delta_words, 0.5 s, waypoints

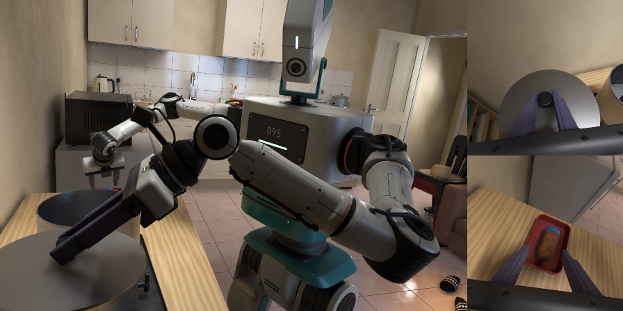R -438 479 1240, -20 77 60, 86 -15 49, 70. L -207 267 443, -75 64 -15, -20 0 98, 31. Base. Camera 585, 3 25 97, 99 -10 0

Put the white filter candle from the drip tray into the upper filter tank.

R right 23 up 35 near 126 tipnear 7 ccw 40 tipright 28 L right 0 tipaway 0 close 30 B500500500
